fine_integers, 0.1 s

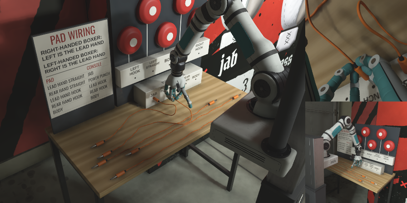R 580 -105 59, 5 0 -100, 99 -12 5, 87, tips 0 -119 127, 11 -4 146, 13 13 146, -13 12 146, -12 -4 147. Base. Camera -245 955 942, 56 -61 -56, -73 -68 1
57966,-10545,5884,23276,20604,528,8703,0,-11865,12703,1114,-362,14634,1263,1253,14638,-1323,1235,14606,-1174,-420,14657,0,0,0

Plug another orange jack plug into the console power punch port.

58678,-11040,5894,23368,20505,511,7202,0,-11874,12693,1127,-364,14658,-175,962,14085,199,1115,14053,-1225,-431,14630,14,-3,-1
